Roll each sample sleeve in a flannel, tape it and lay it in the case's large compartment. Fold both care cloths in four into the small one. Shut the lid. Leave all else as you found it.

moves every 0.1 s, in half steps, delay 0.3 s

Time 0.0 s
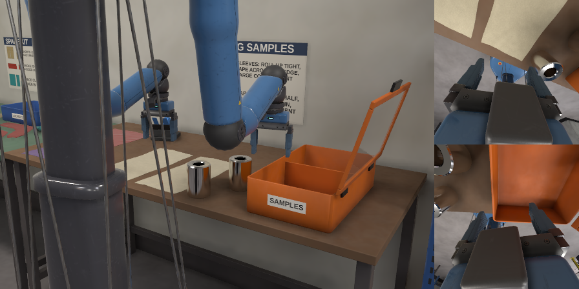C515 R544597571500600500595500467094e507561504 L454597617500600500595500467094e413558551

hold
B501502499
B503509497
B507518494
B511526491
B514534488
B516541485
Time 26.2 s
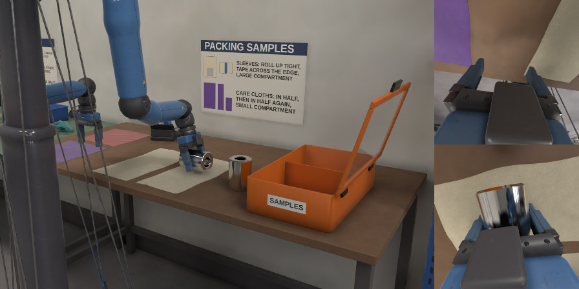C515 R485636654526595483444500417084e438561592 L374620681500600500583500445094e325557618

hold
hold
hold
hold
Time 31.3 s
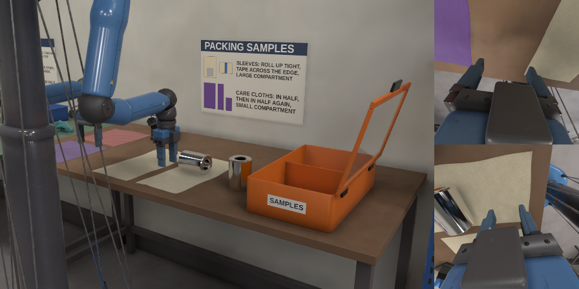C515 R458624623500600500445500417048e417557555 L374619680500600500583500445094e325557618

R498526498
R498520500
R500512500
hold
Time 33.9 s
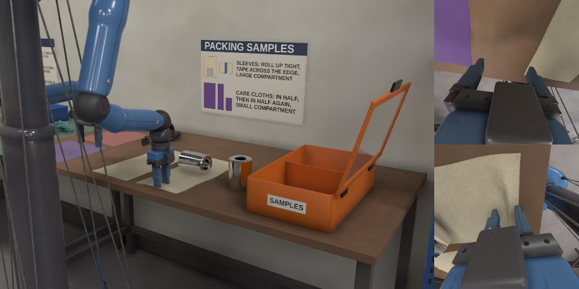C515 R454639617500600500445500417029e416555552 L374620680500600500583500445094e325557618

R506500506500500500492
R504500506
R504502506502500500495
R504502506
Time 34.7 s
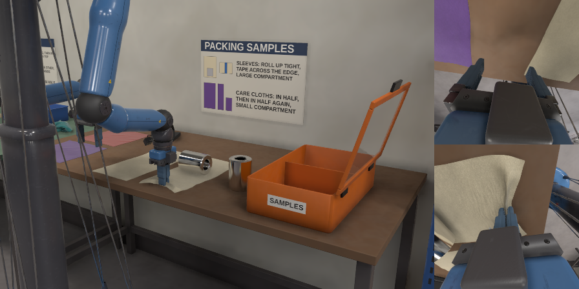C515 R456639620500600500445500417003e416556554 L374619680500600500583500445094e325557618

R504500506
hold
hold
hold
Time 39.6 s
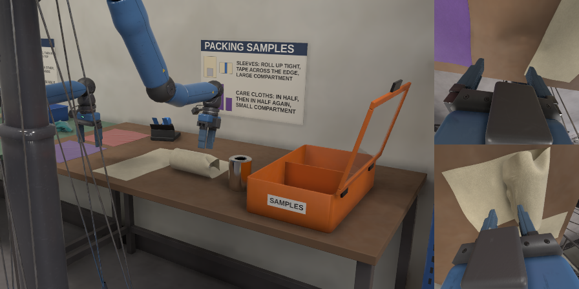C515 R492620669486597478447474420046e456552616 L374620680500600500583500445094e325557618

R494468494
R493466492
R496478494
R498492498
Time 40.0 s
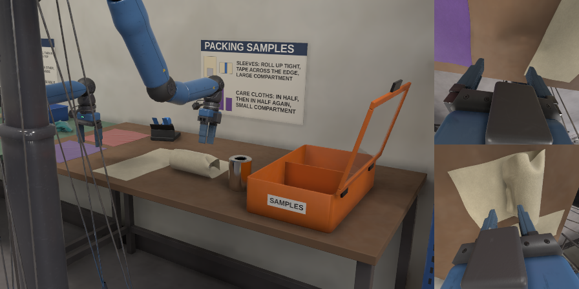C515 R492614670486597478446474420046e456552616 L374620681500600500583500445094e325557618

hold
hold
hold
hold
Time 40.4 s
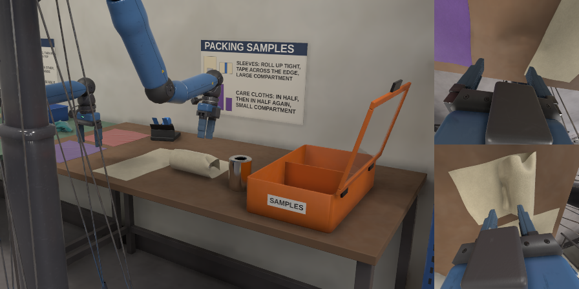C515 R491610669486597478446474420046e455553615 L374619680500600500583500445094e325557618

R498498494504488494500 L515494517504508502496
R497496486507476486500 L532488536510518505492
R495496484507472482500 L539486545510520505500
R495496486509472485500 L537488542510520503488
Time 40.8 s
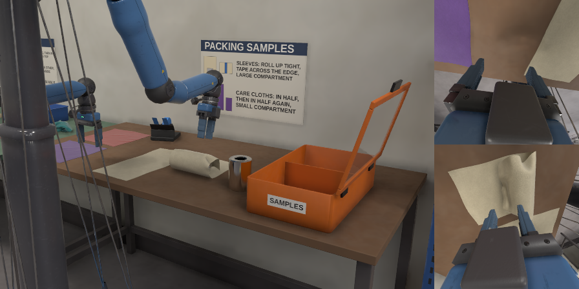C515 R491610669487597479447475419046e455553615 L374619681500600500583500444094e325557618

R495498486509472485500 L537486542510520503500
R495498486507474484500 L537486542510520505496
R493498486507474484500 L537486542512520505500
R493498486507472484500 L538486540512520505496
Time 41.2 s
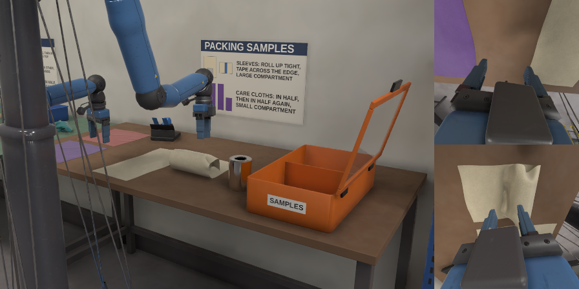C515 R490609665502599484464486408046e449557608 L383617690497600508573508432082e329560626

R495498486509472485500 L538486540510518503500
R493498488509472485500 L537486542510518503496
R493498488507472482500 L539486543512520505500
R493498488507472482500 L539486543512520505496
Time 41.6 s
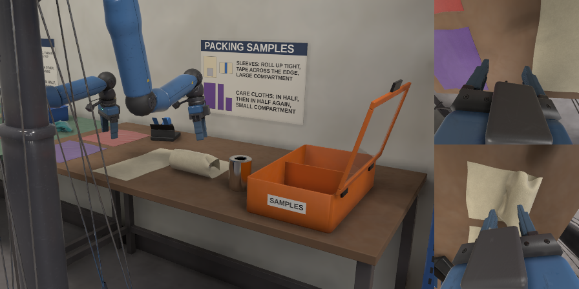C515 R489608662517598492483495402046e442560598 L391614700496598517562516423074e336562634

R493500488509474485500 L537486542510520503500
R493500488509474485500 L537486542510520503496
R493498488509472485500 L539486543510520505500
R493498488509472485500 L539486543512520505496
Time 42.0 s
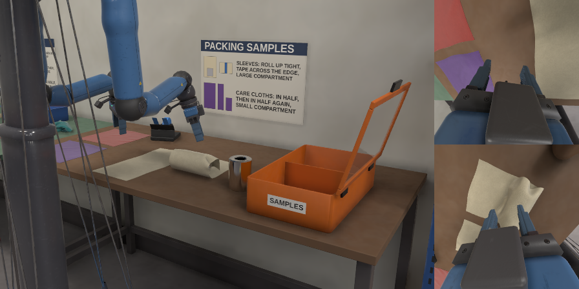C515 R487608660530595503505502400046e436562588 L400611709496597525549524416066e343562641

R493498488507474484500 L538486540512520505500
R491500487507474484500 L538486540510520503496
R491504487507474484500 L540486541510518503500
R491506487509474487500 L539484543512518505496
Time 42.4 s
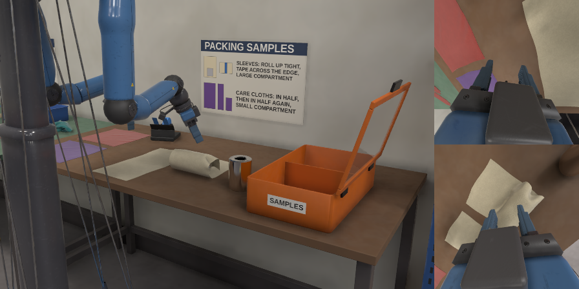C515 R486608657539590517526507404046e430562576 L409608719497594534534533412058e350562647

R491508487509474487500 L539484543512520505500
R491510487507476484500 L540486541510520503496
R491512487507476484500 L538486540510520503500
R489514489509474485500 L537484542510520505496
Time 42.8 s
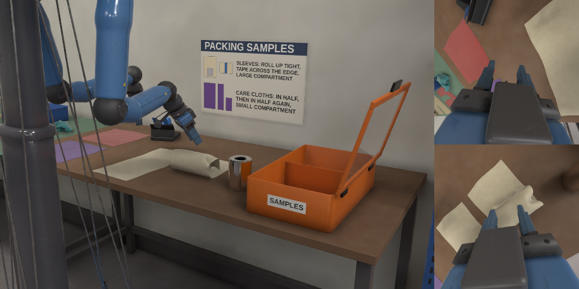C515 R484608654544584531546508411046e425560565 L418605729500591541520541411050e356560652

R489516489509474485500 L539484543510520505500
R489516487507474486500 L542486541512520503496
R489518487507474486500 L540486541512520503500
R489518487509474485500 L540486541510520505496
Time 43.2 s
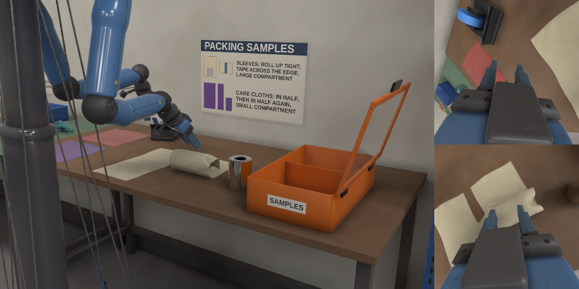C515 R481611651547576544563506423046e420557555 L426601738504588548504547412042e363558658

R489518487509474485500 L540484541510518505500
R489518489507476486500 L536486538510518503500
R492510494504486492500 L523492523506512500500
L508498506502504500500
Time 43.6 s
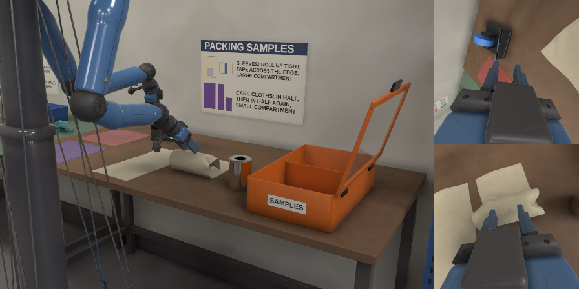C515 R479615649545568558578503437046e414554549 L435599747509584554489554417034e369556663

hold
R500500498
hold
hold
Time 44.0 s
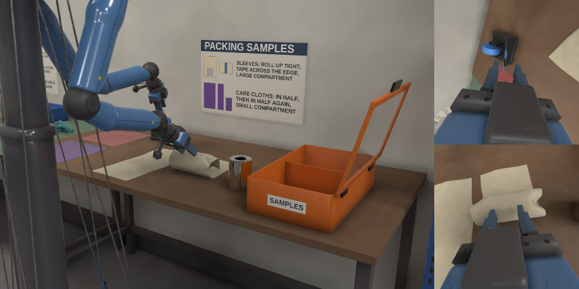C515 R478617648543564564583500444046e410553548 L439597751512582556483557420034e372554666

R504504504
R505510510
R507510512
R509508515
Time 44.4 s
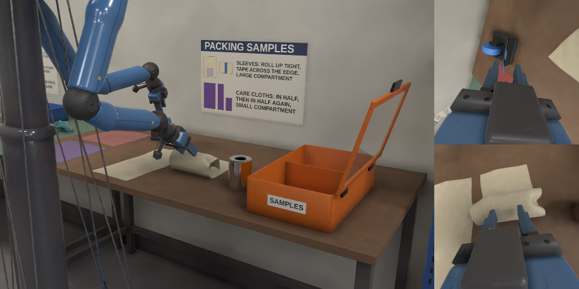C515 R478617647542564564583500444046e410553548 L439597751512582556483557420034e372554666

R513500519
R518490527
R524486536500498498497
R524488536
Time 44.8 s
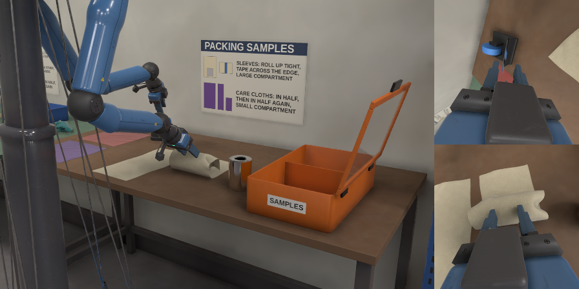C515 R480619650542564564583500444046e412554551 L439597751512582556483557420034e372554666

R524492536
R524494536
R524496536
R524496538
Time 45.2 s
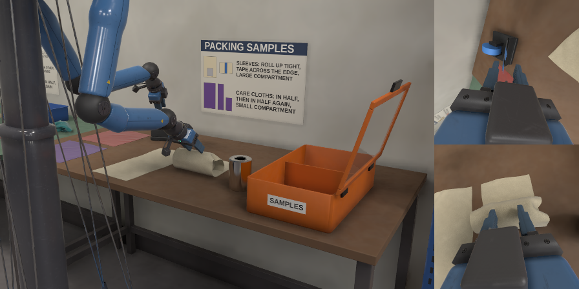C515 R485617658542564564583500445043e415557556 L439597751512582556483557420034e372554666

R524500538
R526504538
R524508536
R524508534
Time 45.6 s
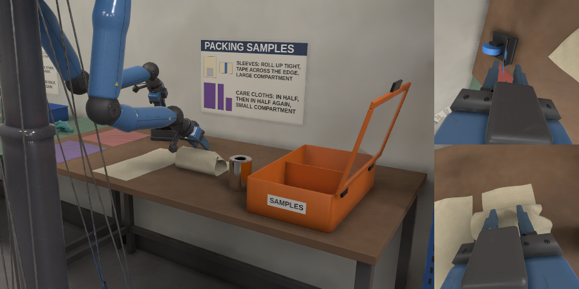C515 R490616666542564564583500445043e421559564 L439597751512582556483557420034e372554666

R522510533
R522512533
R522514533
R522514533
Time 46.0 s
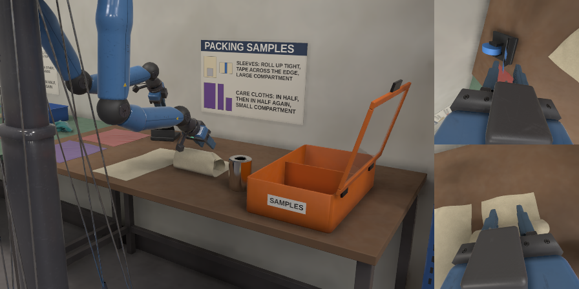C515 R496618674542564564583500445043e426561572 L439597751512582556483557420034e372554666

R522514531
R522514533
R522514533
R520512529
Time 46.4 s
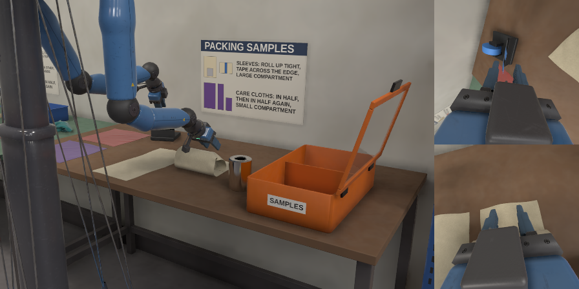C515 R501621682542564564583500445043e432562580 L439597751512582556483557420034e372554666

R511506517
R504504506
hold
hold
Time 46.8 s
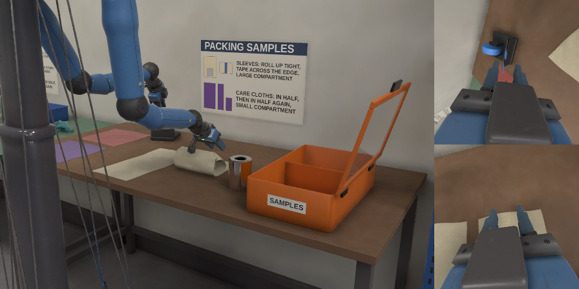C515 R505624689542564564583500445043e437562588 L439597751512582556483557420034e372554666

hold
hold
R489468485
R480440469
R471446454
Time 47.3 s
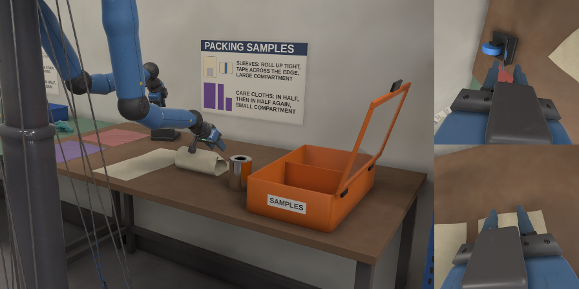C515 R505625689542564564583500445043e438562589 L439597751512582556483557420034e372554666

R463464444
R456480435
R454488431
R449500425
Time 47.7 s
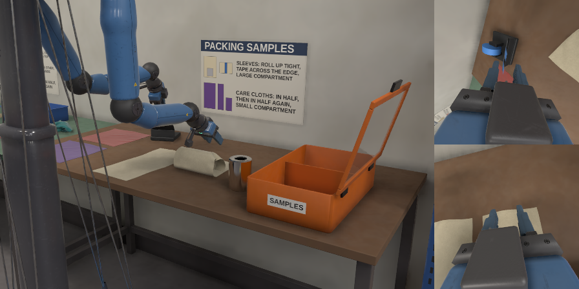C515 R501616683542564564583500445043e432562581 L439597752512582556483557420034e372554666

R447510420
R452518429
R463522444
R482520471
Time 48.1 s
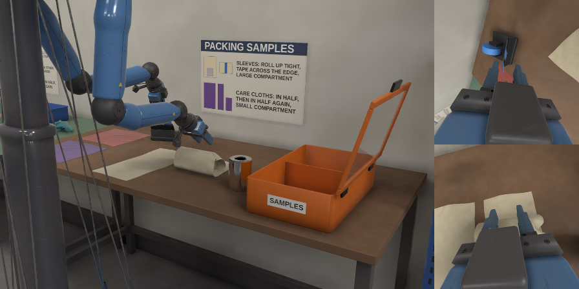C515 R491613667542564564583500445043e422560565 L439597751512582556483557420034e372554666

R496520496
R507520512
R513516519
R517504523
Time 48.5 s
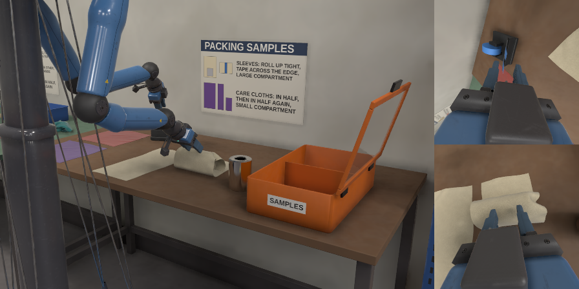C515 R483617655543564564583500445043e414556555 L439597751512582556483557420034e372554666

R516494525
R518488529
R520490531
R520492531
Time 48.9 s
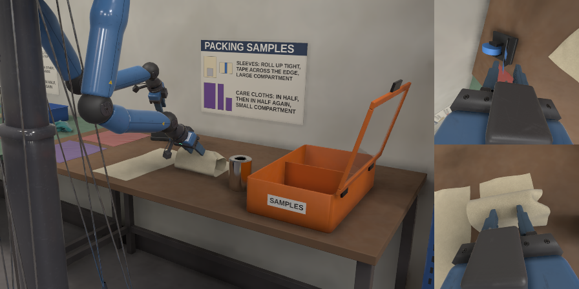C515 R485620659543564564583500445043e417558558 L439597751512582556483557420034e372554666

R520492531
R520494529
R520498529
R513502519
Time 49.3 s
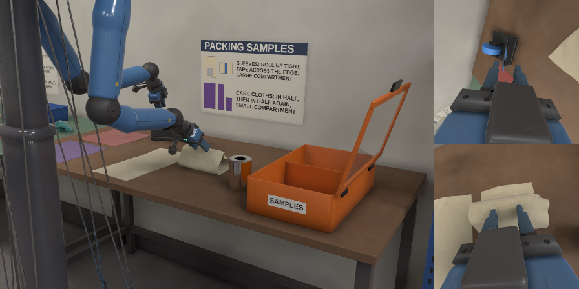C515 R490618666542564564583500445043e421560564 L439597751512582556483557420034e372554666

hold
hold
hold
hold
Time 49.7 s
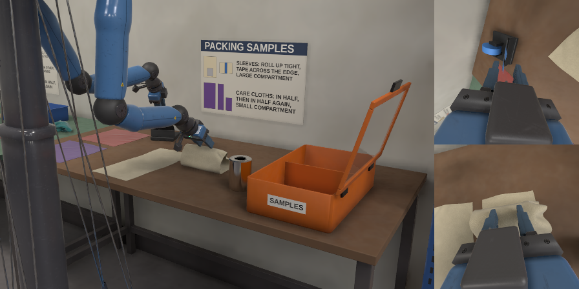C515 R493617671543564564583500445043e425561569 L439597751512582556483557420034e372554666

R509504513
R518506525
R522508531
R522510531
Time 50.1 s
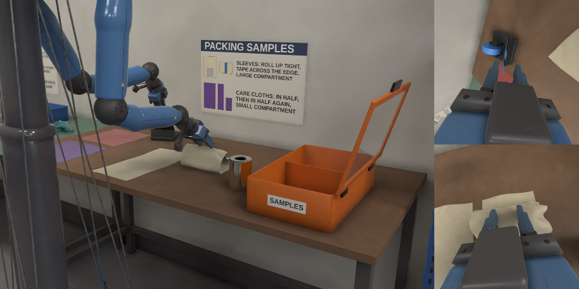C515 R493617671543564564583500445043e425561569 L439597751512582556483557420034e372554666

R520514529
R518514527
R518516525498500502500
R518518525
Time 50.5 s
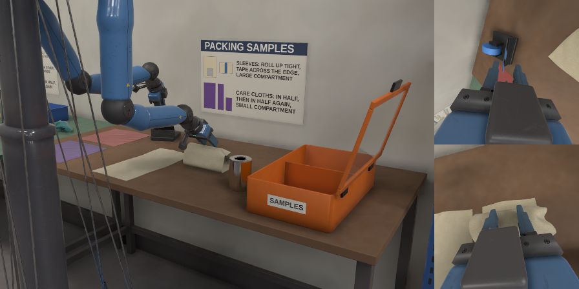C515 R498617678543563564583500445043e429562576 L439597751512582556483557420034e372554666

R520514529
R520512531
R518512531
R516510527
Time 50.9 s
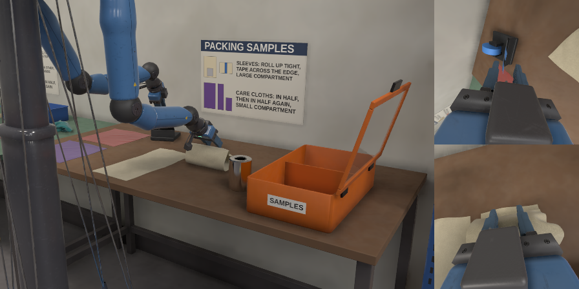C515 R502620684542564564583500445043e434562583 L439597751512582556483557420034e372554666

R511506515
R504502504
hold
hold
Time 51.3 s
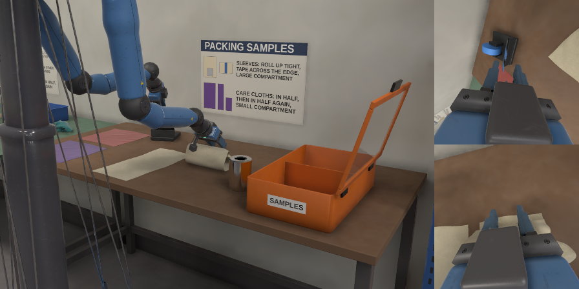C515 R507623691542564564583500445043e439562590 L439597751512582556483557420034e372554666

R489468485
R480440471
R474448462
R473468458
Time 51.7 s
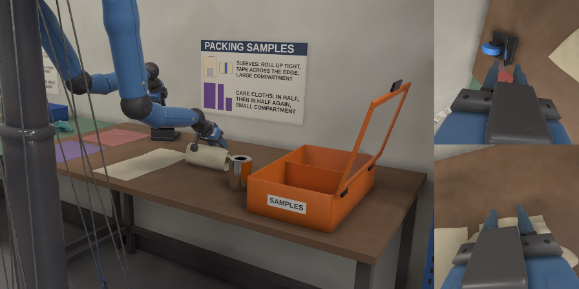C515 R507624692542564564583500445043e440561591 L439597751512582556483557420034e372554666

R473482456
R471492454
R465502448
R463512444
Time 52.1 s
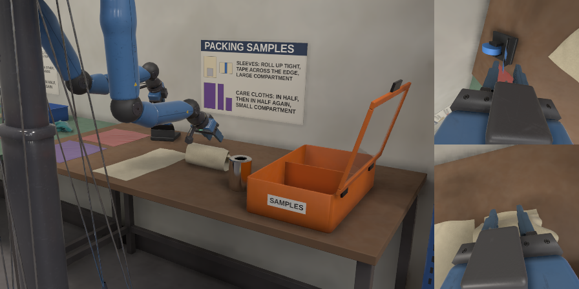C515 R502613684542564564583500445043e433562581 L439597751512582556483557420034e372554666

R467520450
R474524462
R485522481
R498522498
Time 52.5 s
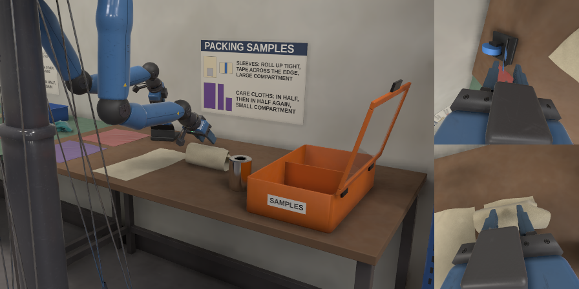C515 R494613673542564564583500445043e425561570 L439597751512582556483557420034e372554666

R507522510
R513518517
R515504521
R515492523
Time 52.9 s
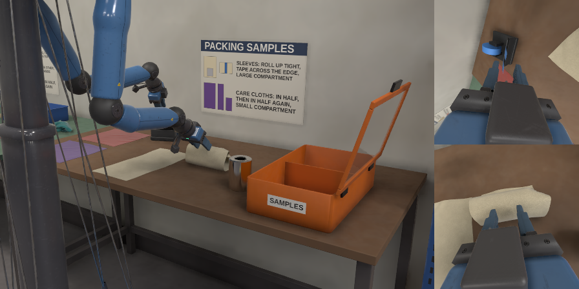C515 R491618668542564564583500445043e423560566 L439597751512582556483557420034e372554666

R516488525
R518488527
R518490529
R518492527
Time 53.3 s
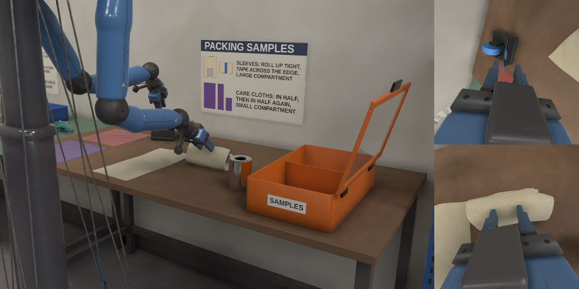C515 R494620672542564564583500445043e426561571 L439597751512582556483557420034e372554666

R518494527
R518494529
R518498529
R520500529
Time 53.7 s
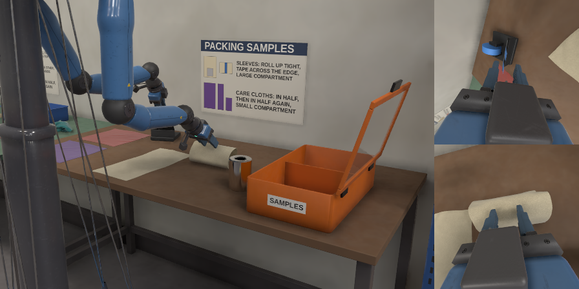C515 R498618678542564564583500445043e429562576 L439597751512582556483557420034e372554666

R520504529
R520506527
R518510527
R516514527
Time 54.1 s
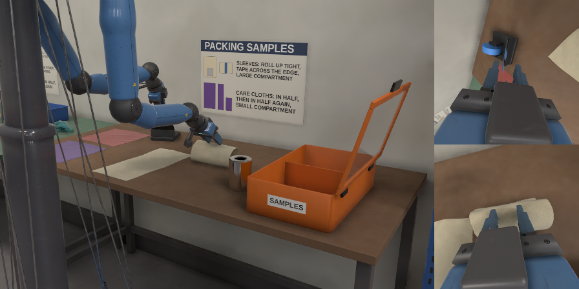C515 R502617685542564564583500445043e434562583 L439597751512582556483557420034e372554666

R516518525
R517520523
R517524523
R516524525
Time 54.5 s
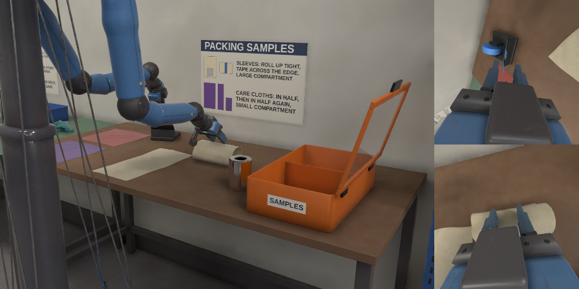C515 R507617692543563565583500445043e438562589 L439597751512582556483557420034e372554666

R517524523
R517524523
R515524521
R515524521
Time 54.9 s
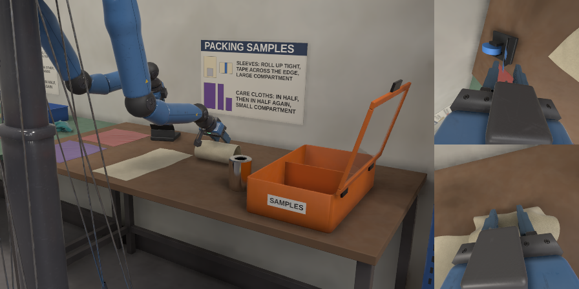C515 R511620698543563565583500445043e443560596 L439597751512582556483557420034e372554666

R515526521
R513524519
R507520508
hold
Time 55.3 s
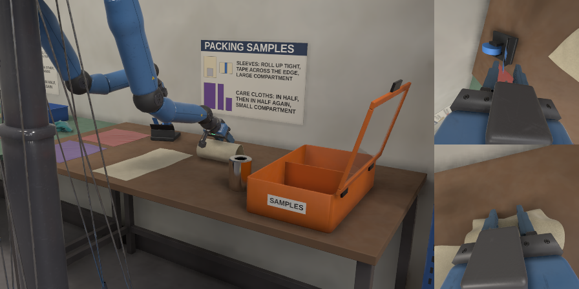C515 R515623704543563565583500445043e448558604 L439597751512582556483557420034e372554666

hold
hold
R498498500
hold
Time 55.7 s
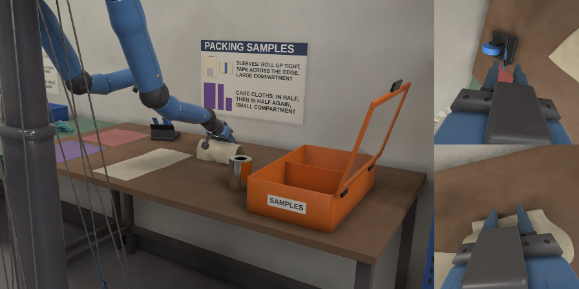C515 R517626707542565564583500445043e451556609 L439597751512582556483557420034e372554666

hold
L500500500
hold
hold
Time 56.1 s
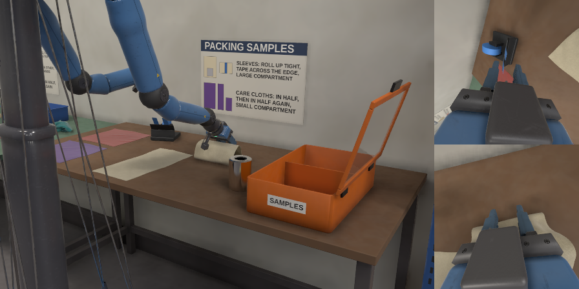C515 R517626707542564564583500445043e451556609 L439597751512582556483557420034e372554666

hold
hold
hold
hold
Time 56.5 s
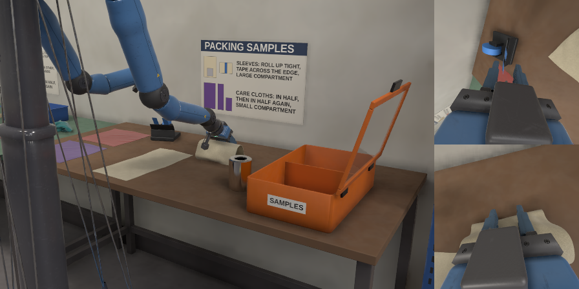C515 R517626707542564564583500445043e451556609 L439597751512582556483557420034e372554666

R491470485
R480440471
R474442460
R472456460
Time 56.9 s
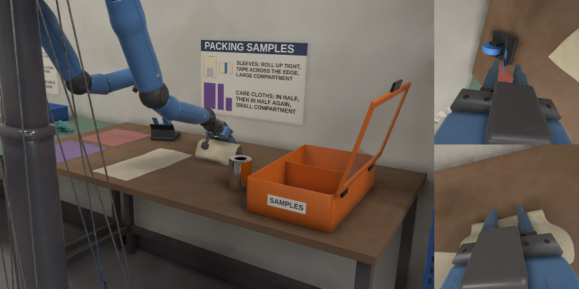C515 R517626707542564564583500445043e451556609 L439597751512582556483557420034e372554666

R473470458
R473482456
R469498452
R465512448
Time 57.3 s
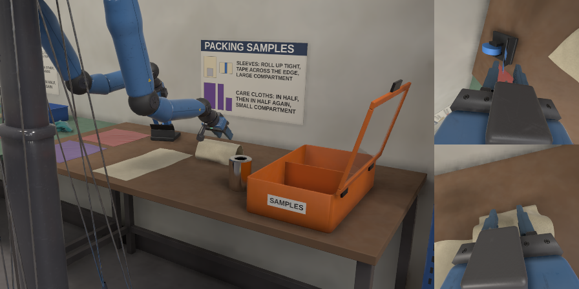C515 R512614699542564564583500445043e443560597 L439597751512582556483557420034e372554666

R467520452
R474522460
R485514479
hold
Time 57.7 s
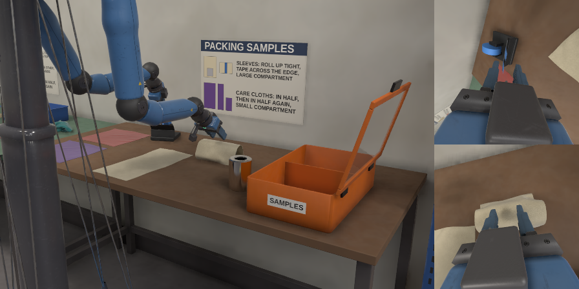C515 R505613689542564564583500445043e436562586 L439597751512582556483557420034e372554666

hold
hold
hold
hold
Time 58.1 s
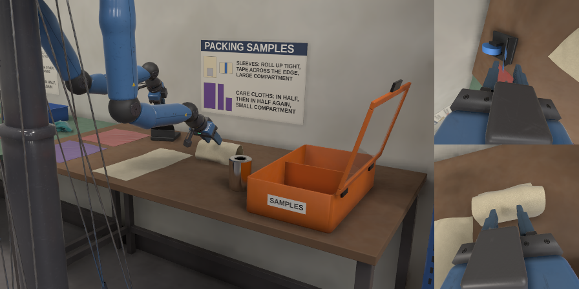C515 R501616683542564564583500445043e433562581 L439597751512582556483557420034e372554666

hold
L500498500
Re498510498 L500498500e500510500
R500498500e498518496 Le502518500
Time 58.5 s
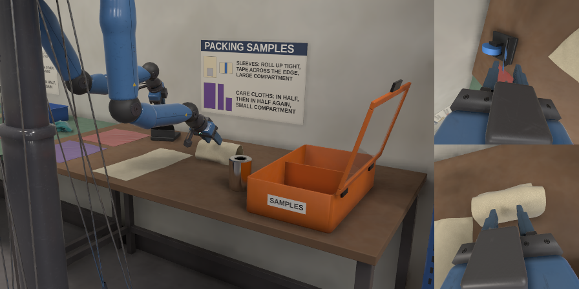C515 R502617683542564564583500445043e433562581 L439597751512582556483557420034e372554666

Re498522496 Le502522502
Re498524498 Le502522502
Re498528496 Le504526502
Re498532496 Le504530502
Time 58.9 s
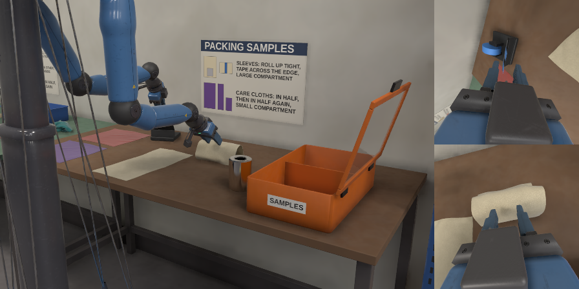C515 R501617683542564564583500445043e432564581 L439597751512582556483557420034e372556666

Re498536498 Le506534504
Re498538498 L500498500e506534504
Re500538498 Le506534504
Re500538500 Le508534506
